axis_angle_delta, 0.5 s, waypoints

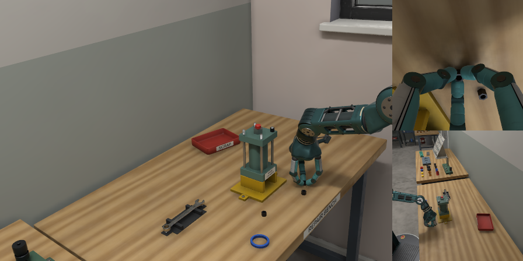R 431 86 17, 0 0 -100, -94 34 0, 7, tips 0 -10 152, 12 7 152, -10 6 151. Base. Camera -562 748 729, 87 -28 -41, -33 -94 -7

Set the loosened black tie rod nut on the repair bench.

position: 0.0 0.0 0.1; gripper: 1.4; thumb: 0.0 -0.4 0.0; index: 0.4 0.2 0.0; middle: -0.4 0.2 0.0
base: 0.0 0.0 0.0
